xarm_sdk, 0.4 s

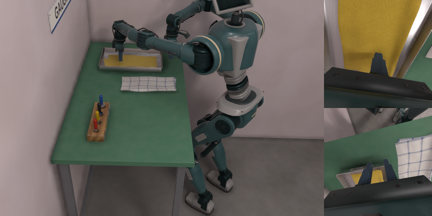R 377 15 104, 0 0 -100, -65 76 0, 32. L 638 158 35, 0 0 -100, -64 77 0, 0. Base. Camera -643 1420 1037, 48 -64 -60, -78 -63 5
right.set_servo_cartesian([377.2, 14.7, 103.9, 179.9, 0.0, -139.4])
right.set_gripper_position(244)
left.set_servo_cartesian([638.0, 158.4, 34.7, -180.0, -0.1, -140.4])
left.set_gripper_position(0)
base.move(0.0, 0.0, 0.0)

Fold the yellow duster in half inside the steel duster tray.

right.set_servo_cartesian([377.3, 14.8, 103.9, 179.9, 0.0, -139.4])
left.set_servo_cartesian([637.9, 158.3, 15.7, -180.0, -0.1, -140.4])
